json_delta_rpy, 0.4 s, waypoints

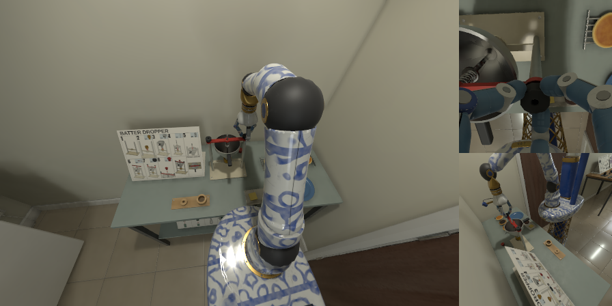R 511 -48 286, 0 1 -100, -62 -79 -1, 20, tips 0 -18 145, 17 4 144, -12 14 144. Base. Camera 16 135 805, 61 -13 -78, -21 -98 0

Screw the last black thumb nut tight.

{"arm": {"position": {"x": -1.8, "y": 0.4, "z": 1.8}, "rotation": {"roll": 0.0, "pitch": 0.0, "yaw": -0.9}, "grip": 0.10, "thumb": {"thumb_x": 0.0, "thumb_y": -1.2, "thumb_z": 0.0}, "index": {"index_x": 1.1, "index_y": 0.1, "index_z": 0.1}, "middle": {"middle_x": 0.0, "middle_y": 0.0, "middle_z": 1.0}}}
